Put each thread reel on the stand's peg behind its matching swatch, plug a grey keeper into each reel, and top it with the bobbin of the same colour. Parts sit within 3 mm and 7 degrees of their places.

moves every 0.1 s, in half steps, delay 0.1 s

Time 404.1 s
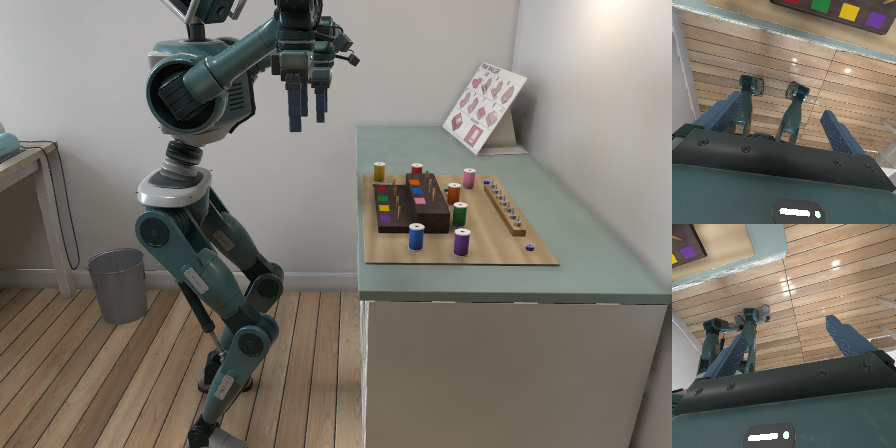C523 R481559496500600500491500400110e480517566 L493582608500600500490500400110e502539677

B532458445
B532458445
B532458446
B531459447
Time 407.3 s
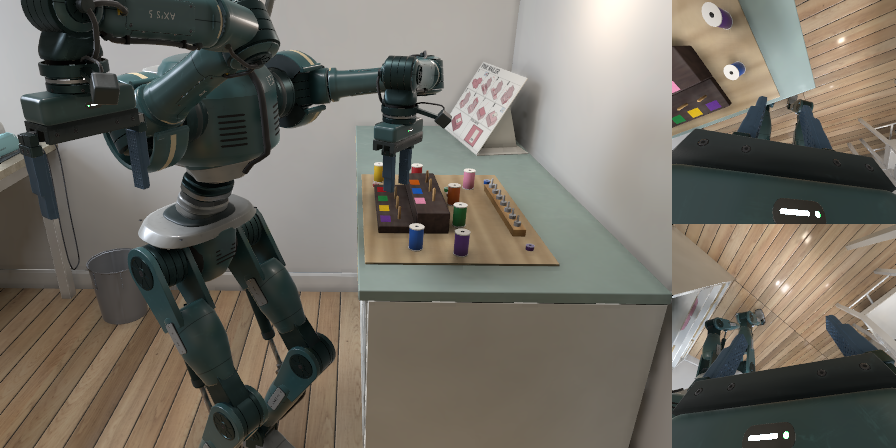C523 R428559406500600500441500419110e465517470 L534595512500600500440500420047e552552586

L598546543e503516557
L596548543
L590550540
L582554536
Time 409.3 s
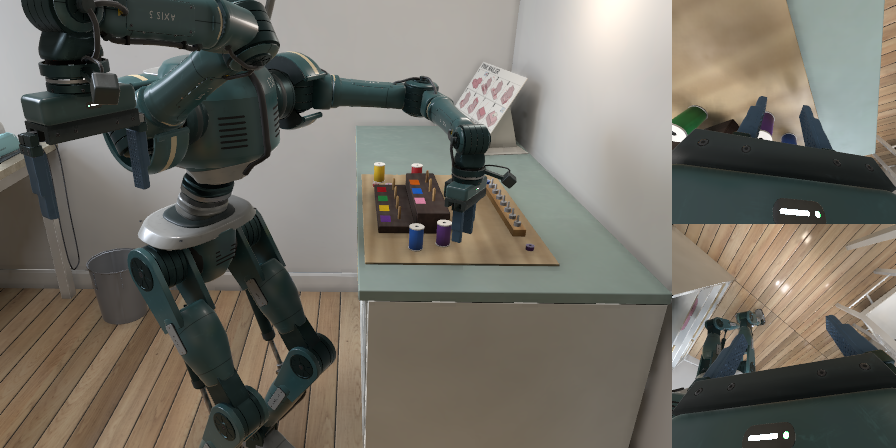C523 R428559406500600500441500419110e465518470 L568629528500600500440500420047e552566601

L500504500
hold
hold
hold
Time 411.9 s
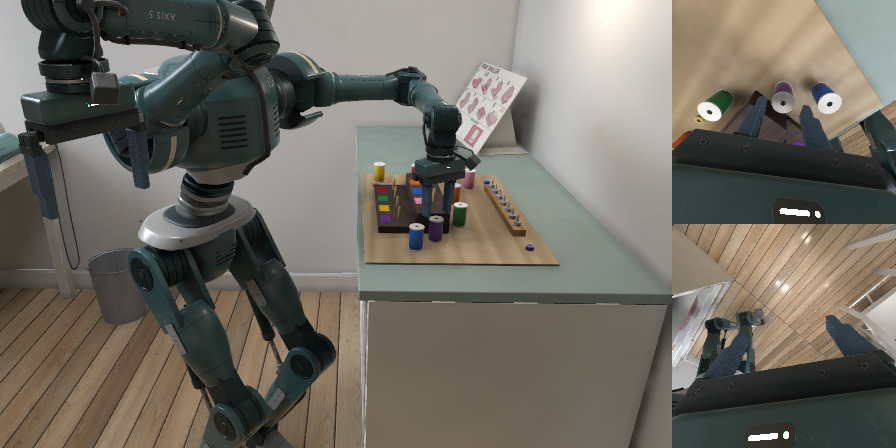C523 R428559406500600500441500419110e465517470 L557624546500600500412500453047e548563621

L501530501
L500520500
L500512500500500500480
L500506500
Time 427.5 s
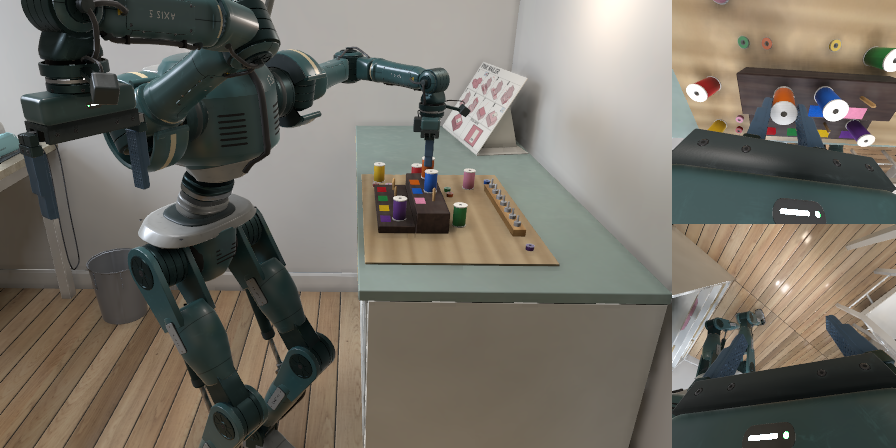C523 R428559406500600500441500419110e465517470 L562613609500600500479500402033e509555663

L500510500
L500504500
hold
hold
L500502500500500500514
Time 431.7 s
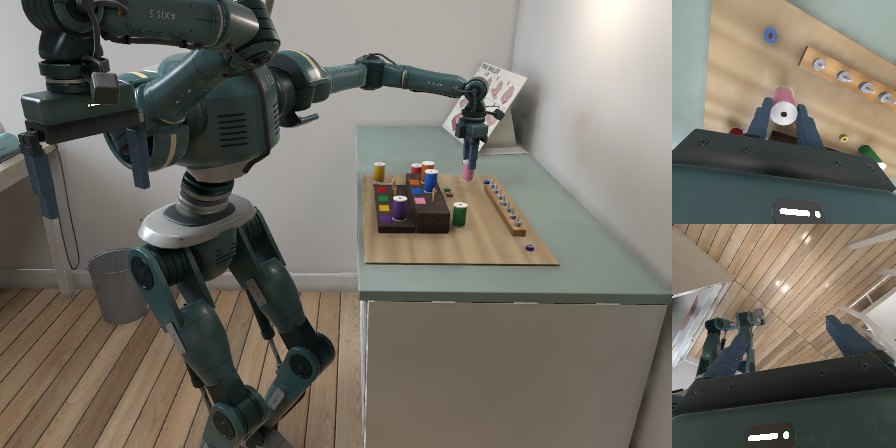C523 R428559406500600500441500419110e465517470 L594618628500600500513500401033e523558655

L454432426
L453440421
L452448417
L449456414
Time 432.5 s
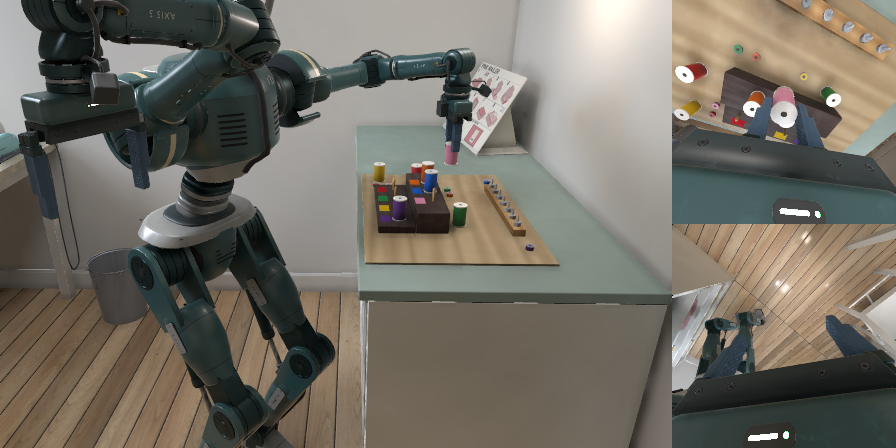C523 R428559406500600500441500419110e465517470 L573599596500600500513500401033e525557653

L449506414
Re500502500 L457518429e528502472
L466526442
L476524459
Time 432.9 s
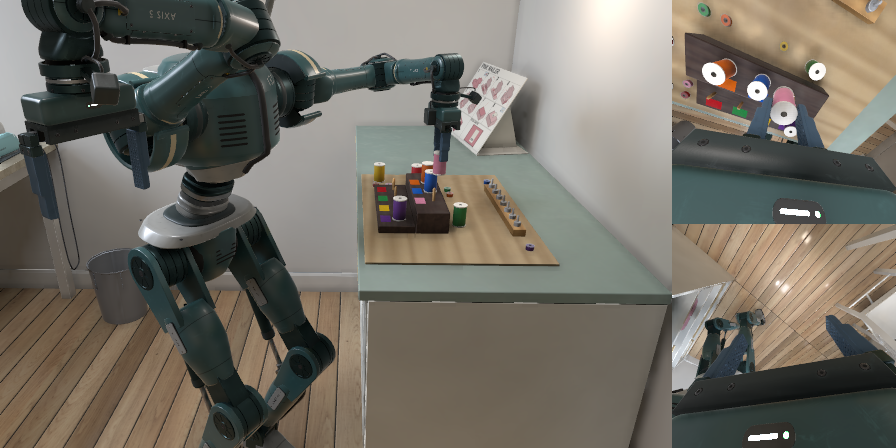C523 R428559406500600500441500419110e465517470 L563601578500600500513500401033e532558646

L483522472
L491514487
hold
L500500500
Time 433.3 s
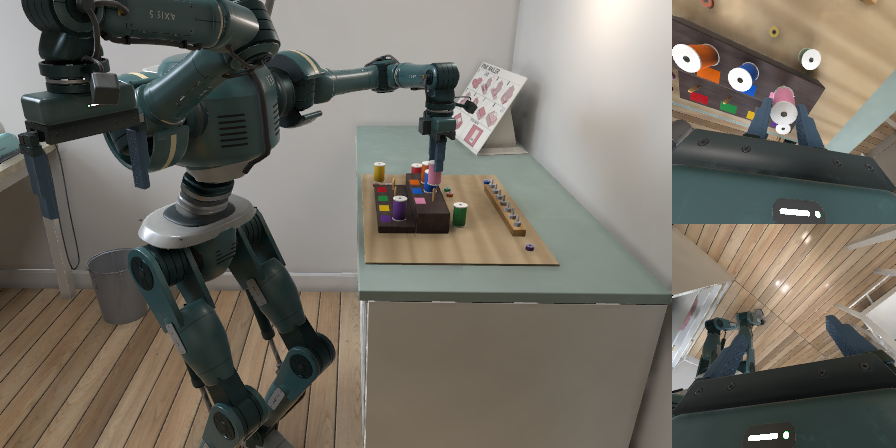C523 R428559406500600500441500419110e465517470 L560604574500600500513500401033e534559645

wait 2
L503506500
L504514502
L503520500
L500520500
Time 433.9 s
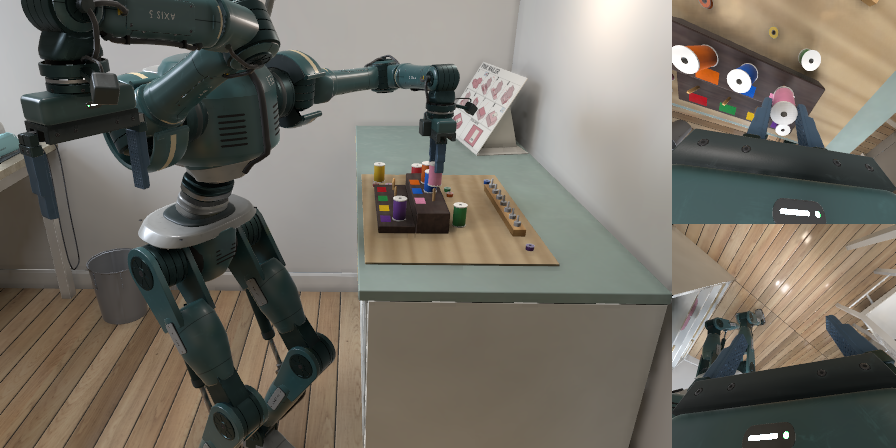C523 R428559406500600500441500419110e465517470 L561606574500600500513500401033e534560645

L500526500
L500532500
L500534500
L500528500
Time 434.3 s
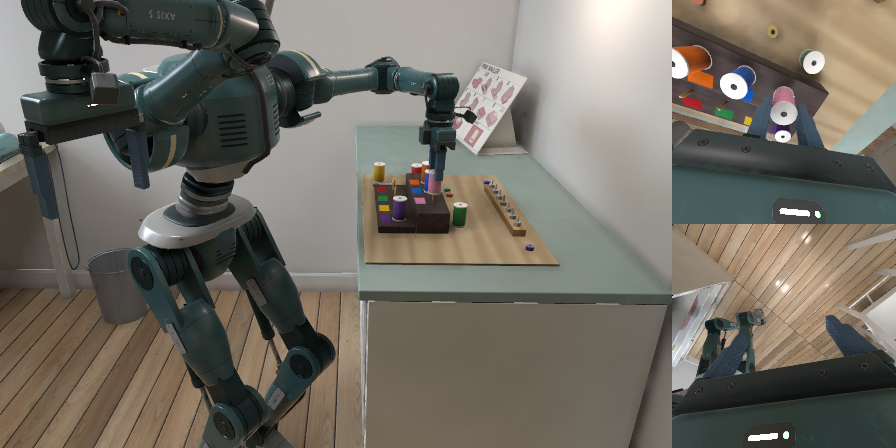C523 R428559406500600500441500419110e465517470 L561612574500600500513500401033e533560645

L501520501
L500512500
hold
hold
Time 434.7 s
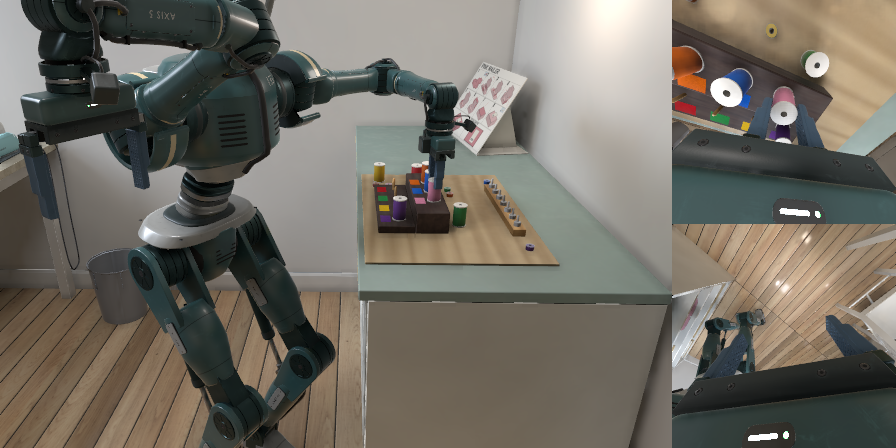C523 R428559406500600500441500419110e465517470 L561616574500600499513499401033e533561645

L501500501500500500514
hold
L500500500
hold
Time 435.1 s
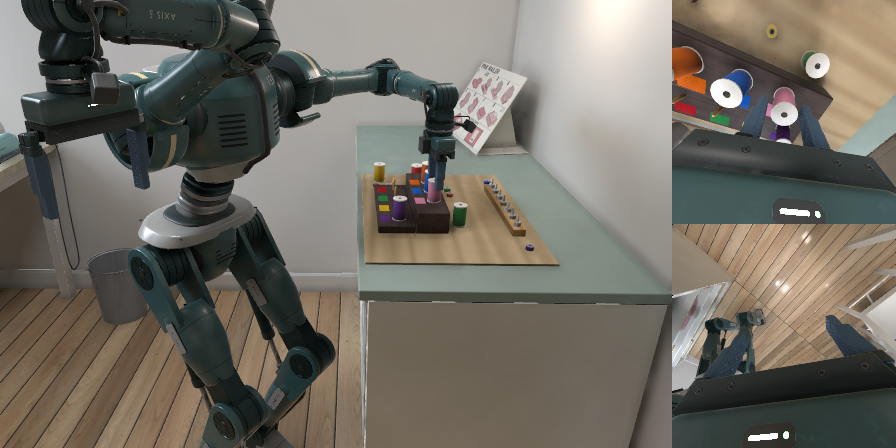C523 R428559406500600500441500419110e465517470 L561616575500600499513499401047e533561645

L500498500
L500480500
L506460497
L532452485
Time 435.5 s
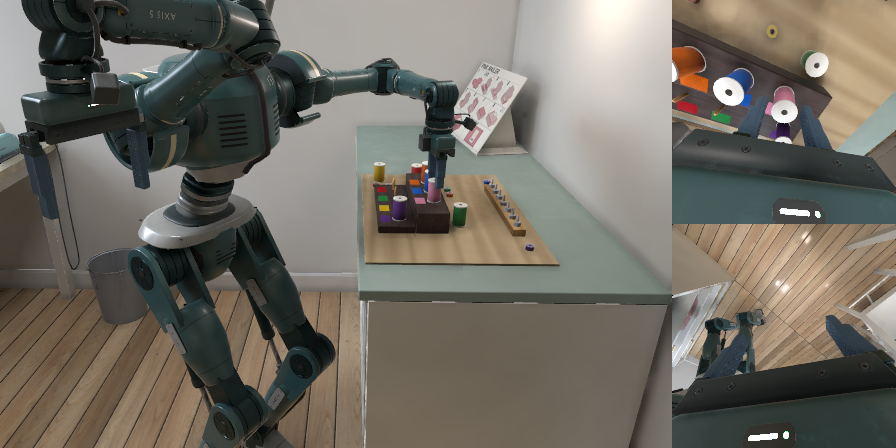C523 R428559406500600500441500419110e465517470 L561613574500600499513499401047e533561645

L558462472
L567500469
L559538473
L539560483
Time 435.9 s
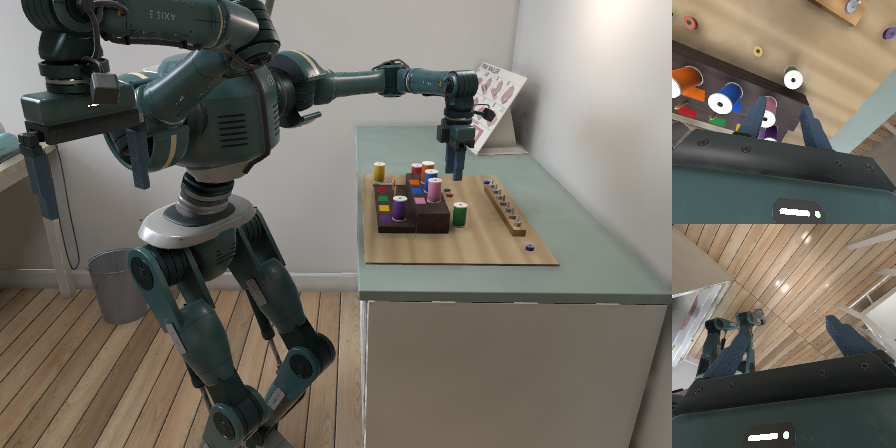C523 R428559406500600500441500419110e465517470 L573611568500600500513500401047e540562636

L520560492
L506550497
L501536499
L500520500
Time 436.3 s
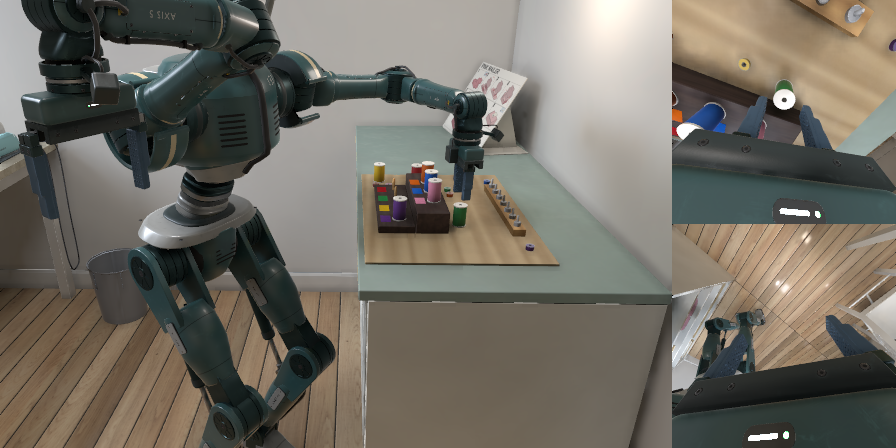C523 R428559406500600500441500419110e465517470 L576621567500600500513500401047e541565634

hold
hold
L500500500
L500502500
L500512500
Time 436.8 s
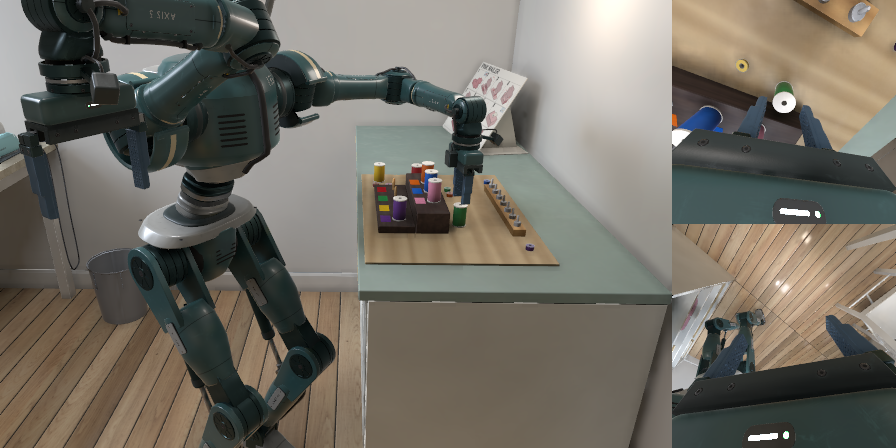C523 R428559406500600500441500419110e465517470 L576622567500600499513499401047e541565635

L500524500
L499530499e503502494
L499530499e503500494
L500520500
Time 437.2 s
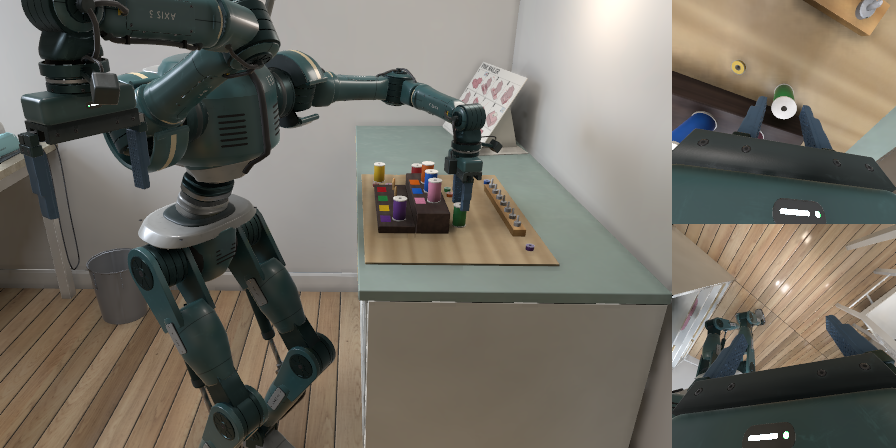C523 R428559406500600500441500419110e465517470 L576628567500600500513500401047e541566634

L501514501500500500480
L501506501
L500504500
hold
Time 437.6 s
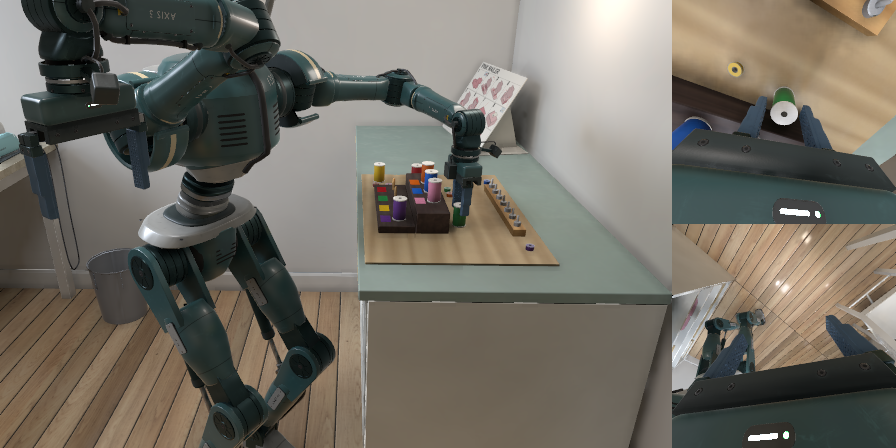C523 R428559406500600500441500419110e465517470 L576630567500600500513500401047e541566634

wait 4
L500500500500500500494
hold
hold
L500478500
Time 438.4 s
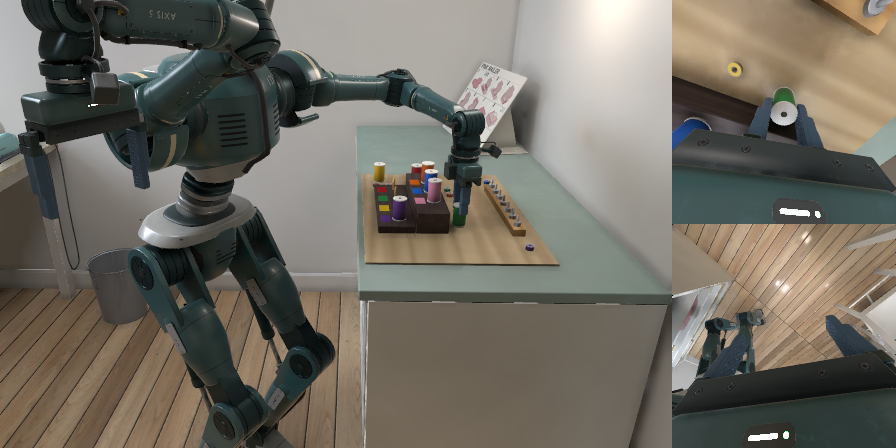C523 R428559406500600500441500419110e465517470 L576630567500600500513500401032e541566634

L499452501
L496422504
L491402508
L485394513
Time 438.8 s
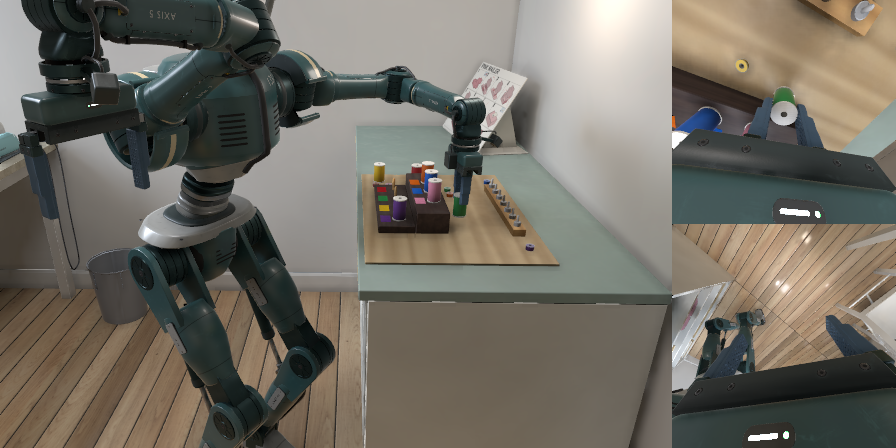C523 R428559406500600500441500419110e465517470 L575621568500600499513499401032e541564635

L478398520
L463408534
L450424546
L435454559
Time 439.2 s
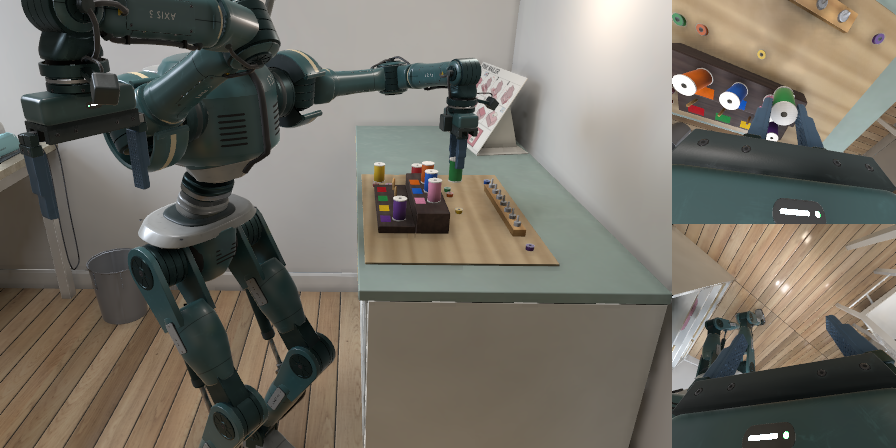C523 R428559406500600500441500419110e465517470 L569597573500600500513500401032e536558642

L426486567
L424518571
L429540567
L435554562e413496562
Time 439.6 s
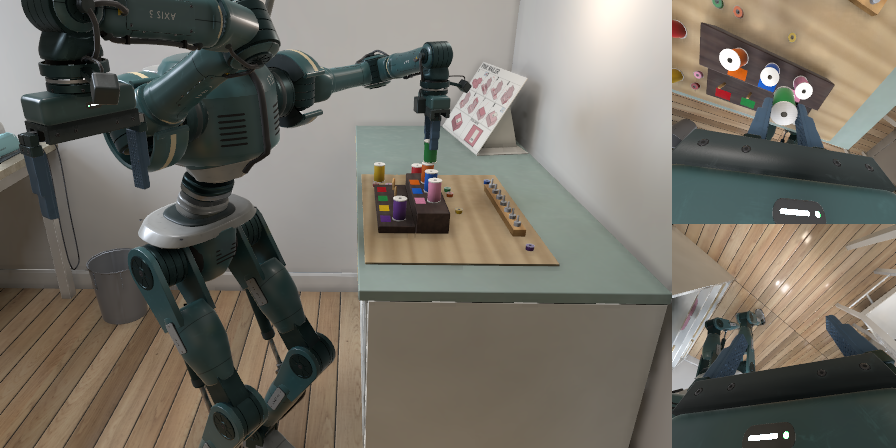C523 R428559406500600500441500419110e465517470 L555596588501600500513500401032e521557656

L442560555e417498551
L453556543
L462550535
L472540526
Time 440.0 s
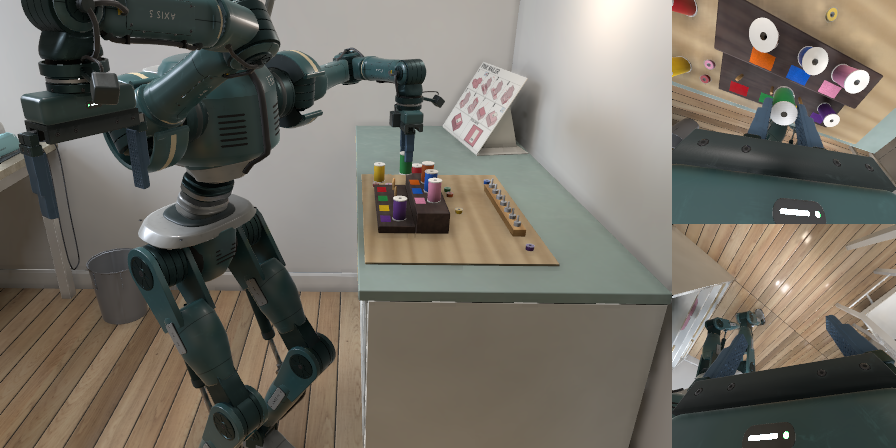C523 R428559406500600500441500419110e465517470 L543608598500600500513500401032e505555665

L481530517
L491516508
hold
hold
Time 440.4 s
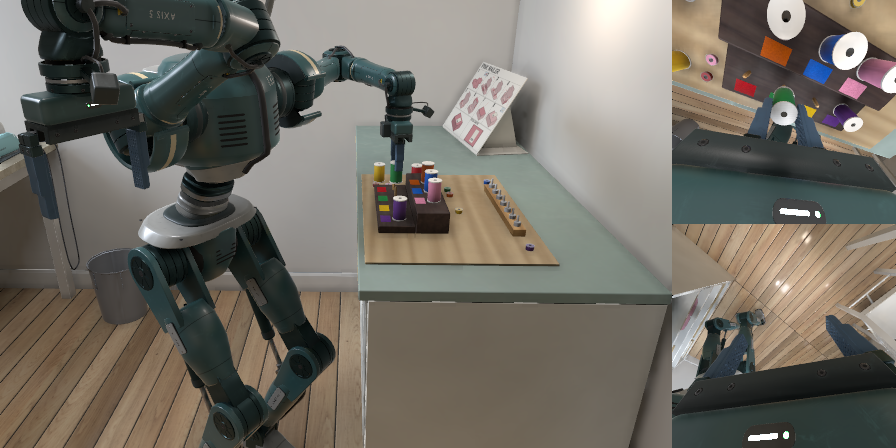C523 R428559406500600500441500419110e465517470 L540613601500600500513500401032e501555666

hold
L501508501
L501516501
L500522500
L500522500
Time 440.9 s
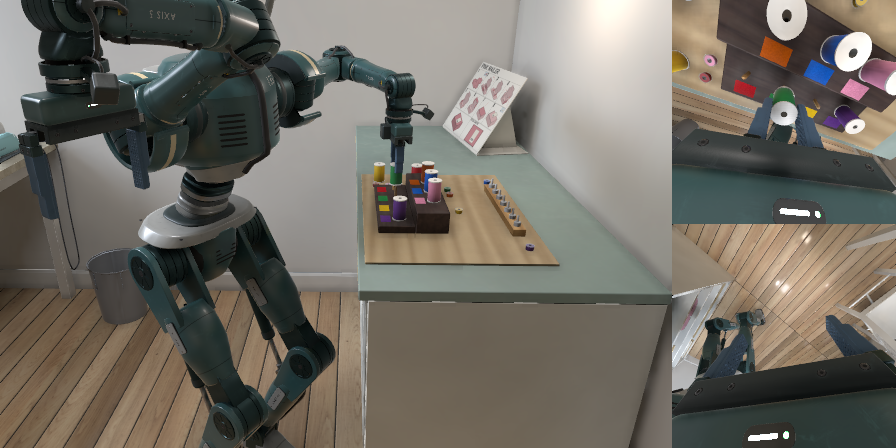C523 R428559406500600500441500419110e465517470 L540615602500600500513500401032e502554666

L500526500
L501532501
L500532500
L500528500
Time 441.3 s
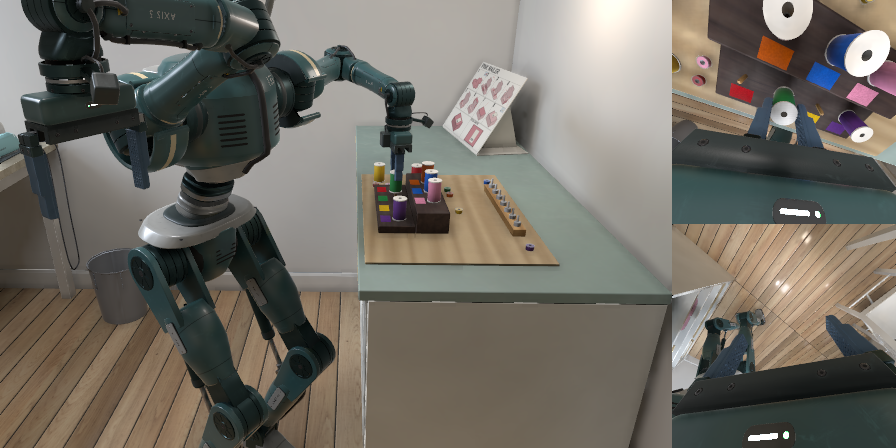C523 R428559406500600500441500419110e465517470 L540621602500600499513500401032e503554666

L500520500
L500512500
hold
hold
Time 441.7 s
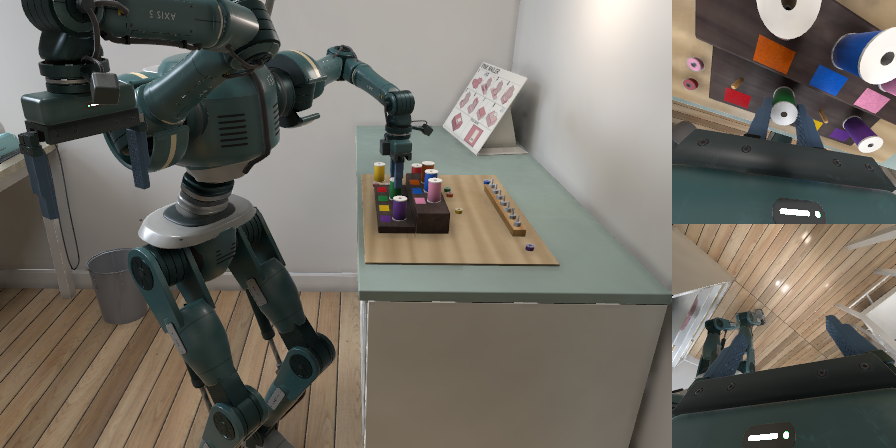C523 R428559406500600500441500419110e465517470 L540625601500600500513500401032e503554666

hold
L500500500
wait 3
L500500500500500500515
hold
hold
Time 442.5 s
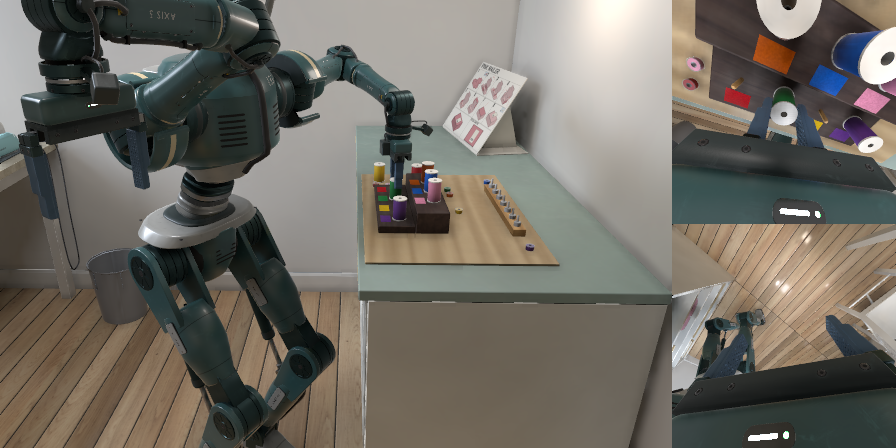C523 R428559406500600500441500419110e465517470 L540625601500600500513500401041e503554666

hold
L500492500
L500474500
L506460513
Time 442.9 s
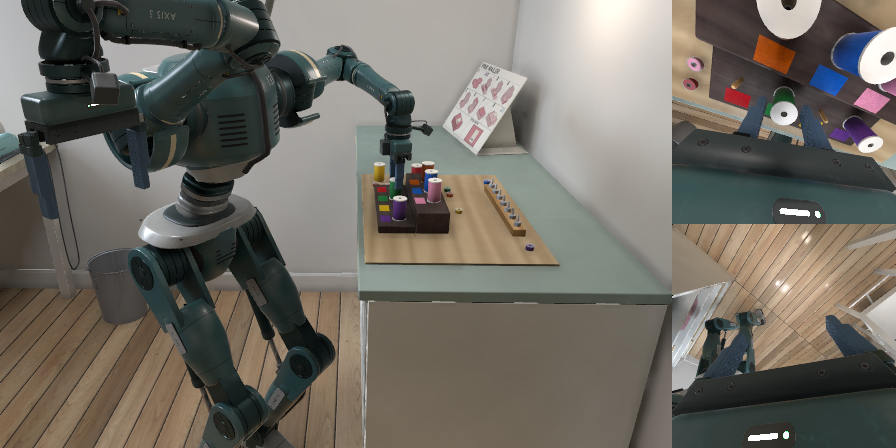C523 R428559406500600500441500419110e465517470 L540624602500600500513500401047e503554666

L519460542
L532470571
L538488587e448494515
L541502595e460500509
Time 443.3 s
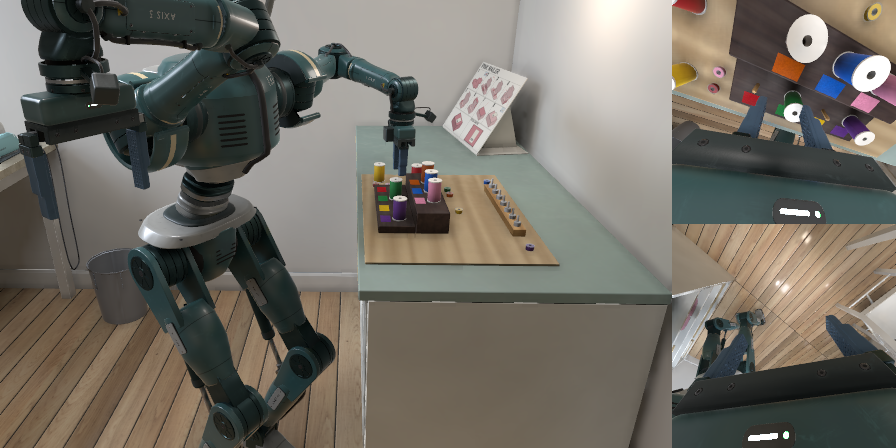C523 R428559406500600500441500419110e465517470 L543617609500600500513500401047e497552668

L542512594
L541516593
L540518588501500499500
L537516582e497502500
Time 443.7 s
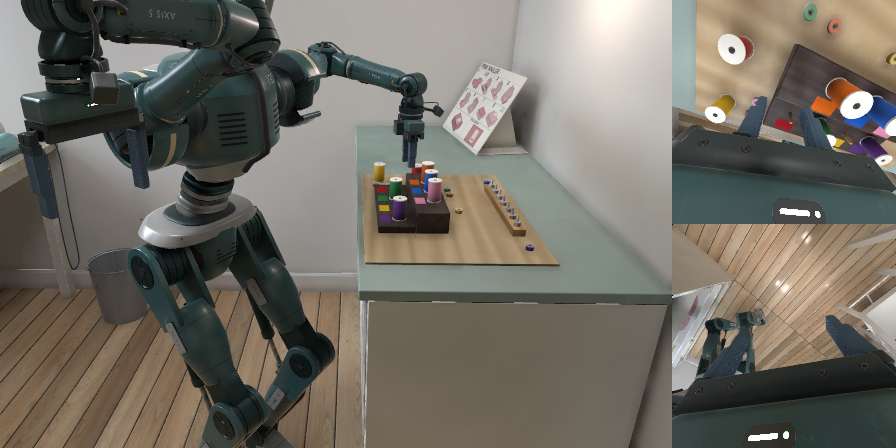C523 R428559406500600500441500419110e466517470 L552618629499600499513499401047e490552669

L532516571e500504500
L526512558e503508500
L519510542e503504500
L514506528
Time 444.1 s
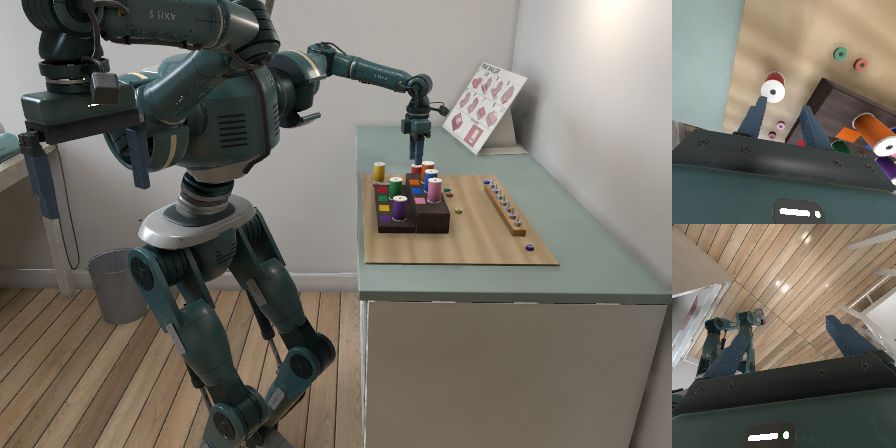C523 R428559406500600500441500419110e465517470 L560622645500600500513500401047e490552669

L506504513
L501500504
hold
hold
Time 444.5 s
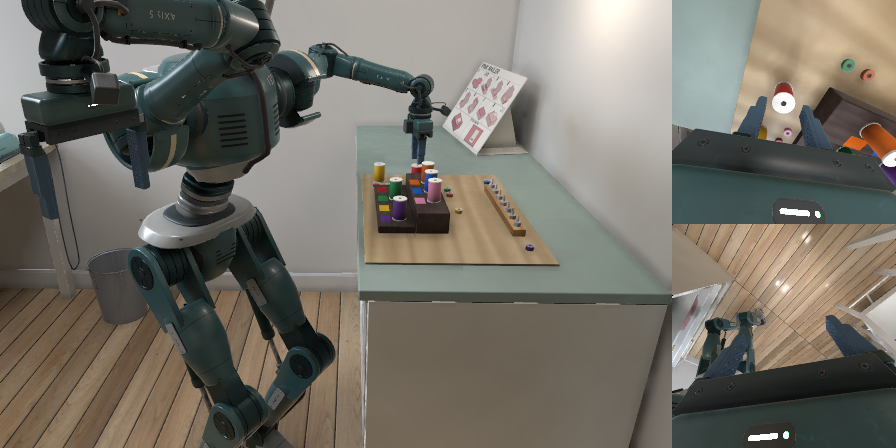C523 R428559406500600500441500419110e465517470 L561622648500600500513500401047e490552669

L500512500
L500524500
L499530499
L499528499
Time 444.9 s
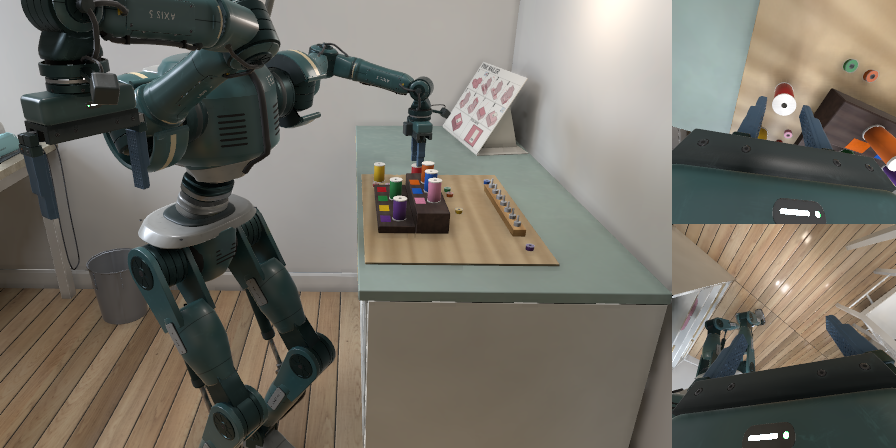C523 R428559406500600500441500419110e465517470 L561626648500600500513500401047e491552669

L500520500
L500512500500500500480
L500506500
hold
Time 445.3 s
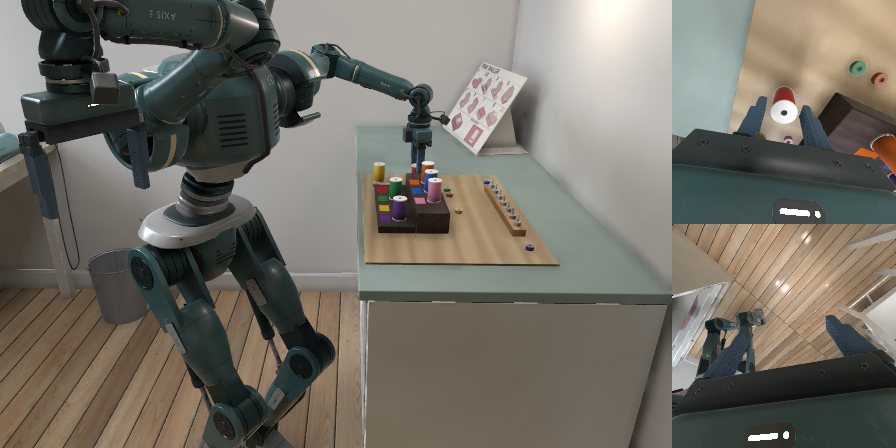C523 R428559406500600500441500419110e465517470 L561630648500600500513500401040e492553669

L500502500
hold
hold
L500500500500500500494
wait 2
L499480499
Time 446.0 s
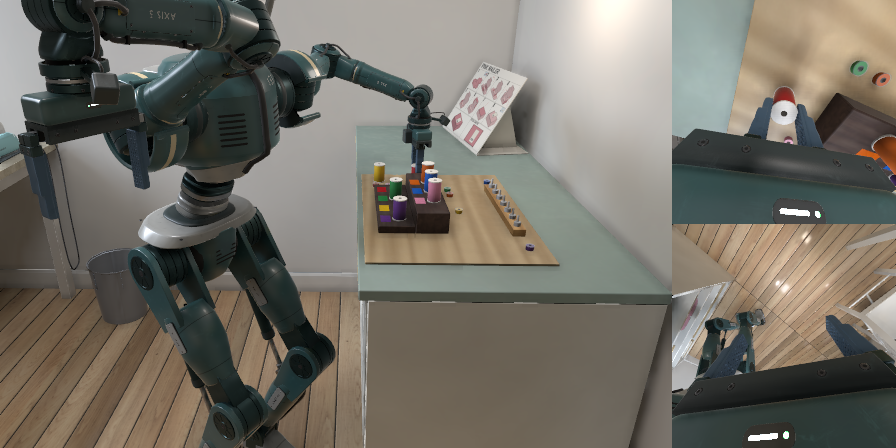C523 R428559406500600500441500419110e465517470 L561630648500600500513500401031e492552669

L495458494
L484438479e477500505
L472428460
L460436441
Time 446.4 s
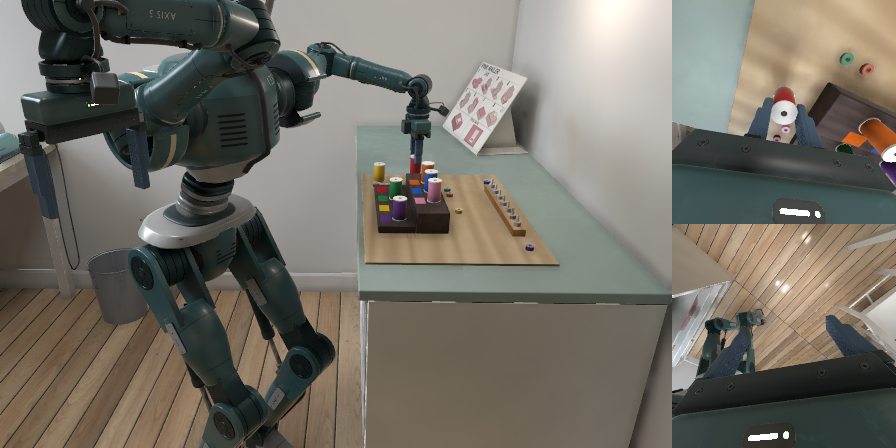C523 R428559406500600500441500419110e465517470 L558618644501600500513500401031e487552670

L452454430
L448472425
L450486427e493502501
L455500436e500506500
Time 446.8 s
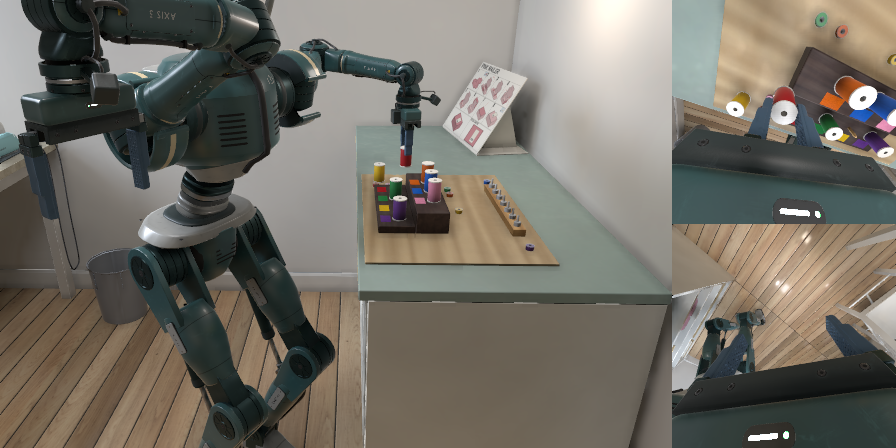C523 R428559406500600500441500419110e465517470 L547611629500600501513501401031e484550670

L463506444
L471512459
L480512472
L491506487
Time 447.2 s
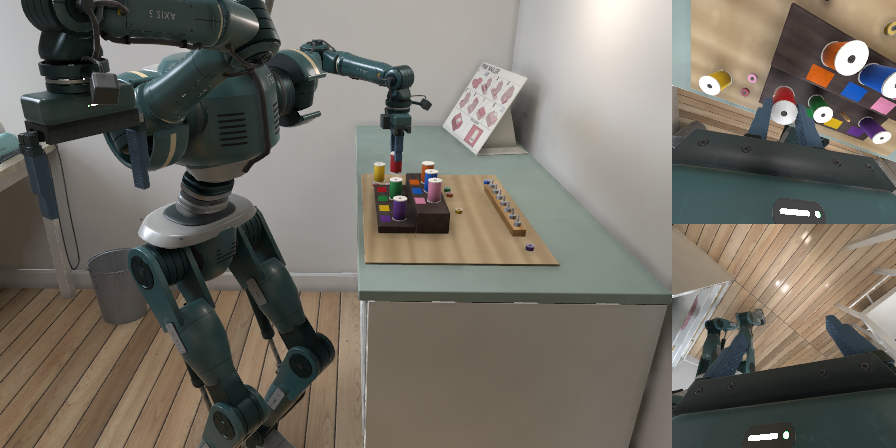C523 R428559406500600500441500419110e466517470 L541613620500600500513500401031e485550670

L497502494
hold
hold
L500506500
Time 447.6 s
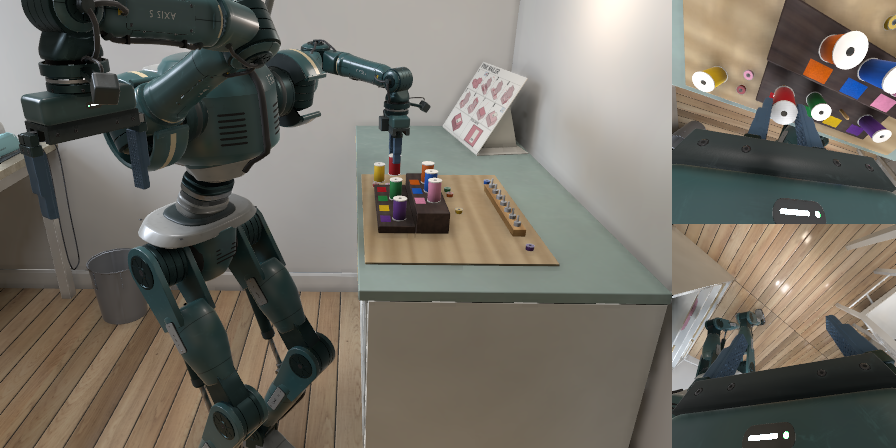C523 R428559406500600500441500419110e466517470 L540613619500600500513500401031e485550670

L500514500
L500520500
L500522500
L500526500
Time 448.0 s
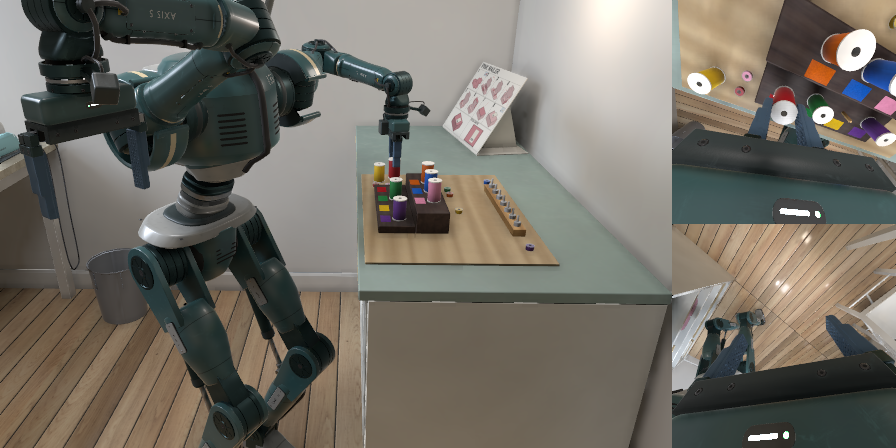C523 R428559406500600500441500419110e466517470 L540616619500600500513500401031e486550670

L500532500
L501532501
L500530500e507506499
L500520500
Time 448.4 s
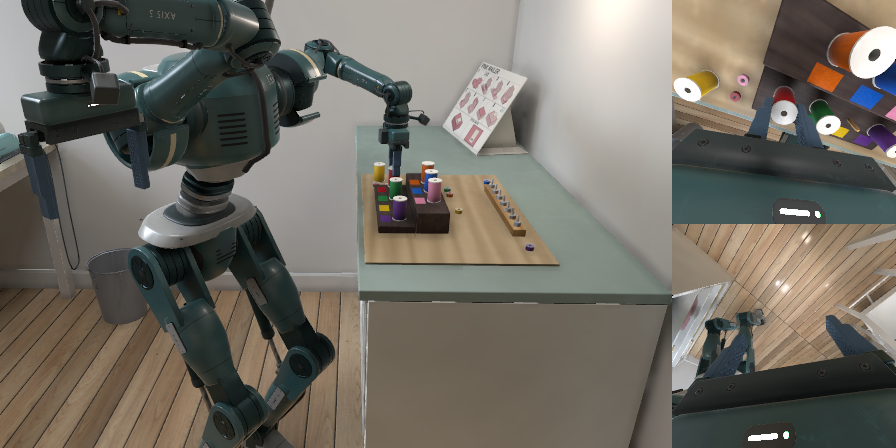C523 R428559406500600500441500419110e466517470 L540623619500600500513500401031e488550670

L501510499
L500504500
hold
hold
L500500500
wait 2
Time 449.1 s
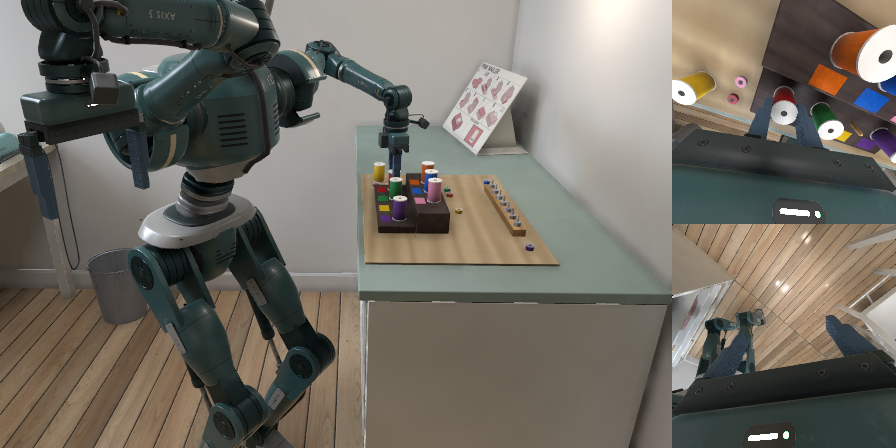C523 R428559406500600500441500419110e465517470 L540625619500600500513500401031e488551670

hold
L500500500500500500515
hold
hold
hold
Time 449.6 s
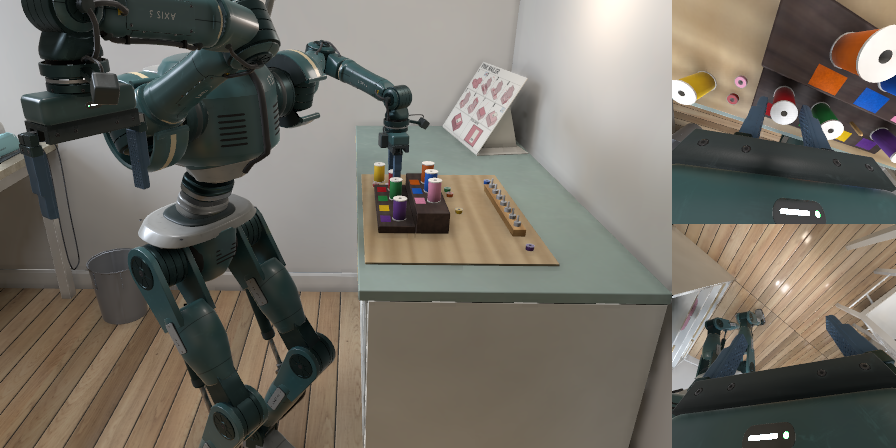C523 R428559406500600500441500419110e465517470 L540625619500600500513500401046e488551670

L500494500
L500476500
L498460510
L491450532
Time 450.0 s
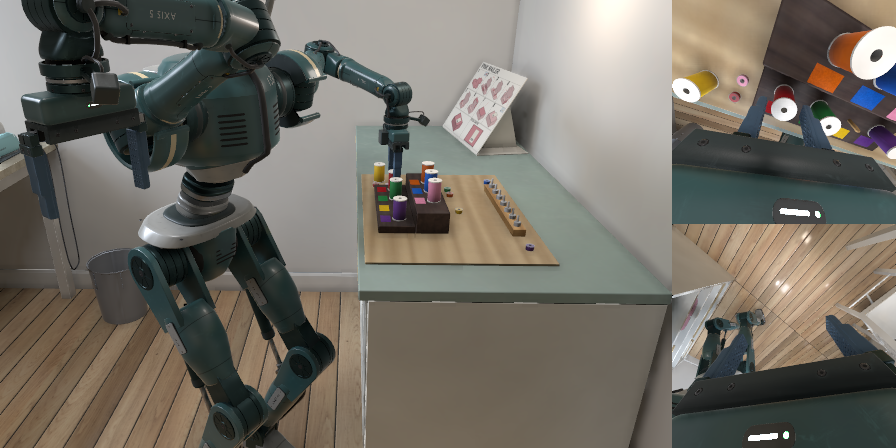C523 R428559406500600500441500419110e465517470 L540620619500600500513500401046e486550670

L486458556
L482480576e425494503
L480506585e429500499
L480520585e434502498
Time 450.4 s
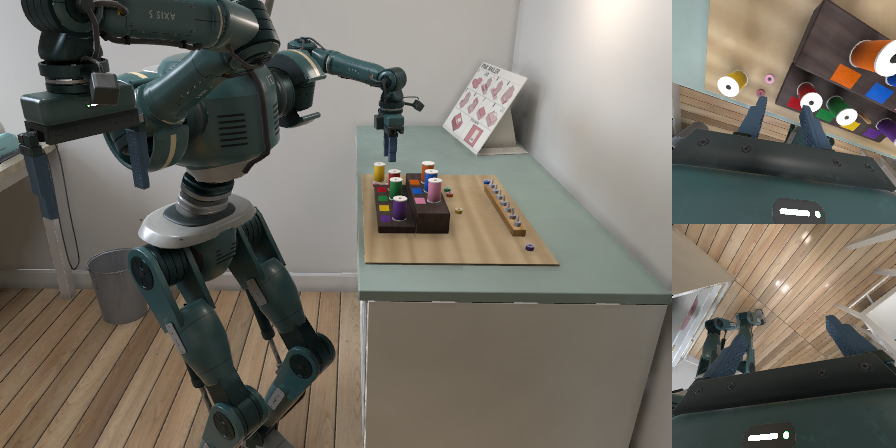C523 R428559406500600500441500419110e465517470 L537615634500600500513500401046e472549670

L481526580
L484526566
L488522552
L491518538
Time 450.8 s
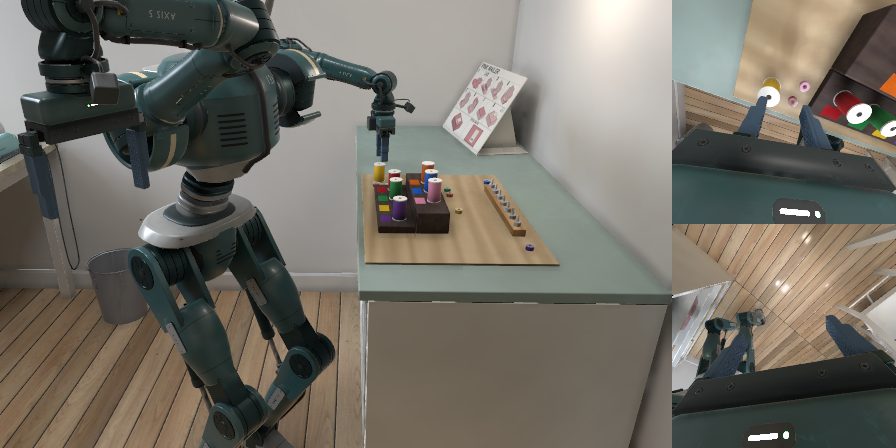C523 R428559406500600500441500419110e465517470 L534620648500600500513500401046e463549669

L494514527
hold
L500502503
hold
